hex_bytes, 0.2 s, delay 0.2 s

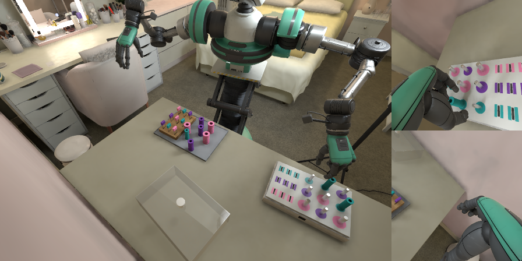R -291 413 838, 0 100 0, -42 0 -91, 96, tips 15 -12 123, 21 106 124, 4 106 125, -13 107 122, -28 104 102. L 435 584 358, 0 100 0, -7 0 100, 24, tips 15 -19 124, 15 -73 125, 7 -44 67, -10 -40 59, -21 -40 54. Base. Camera 719, -1 73 69, 100 2 0

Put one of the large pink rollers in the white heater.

800800800800800800000800800800800800800800800800800800800800800800A1992081880381093EB6980080080080080080080A80180E80080080080B80281B800800800
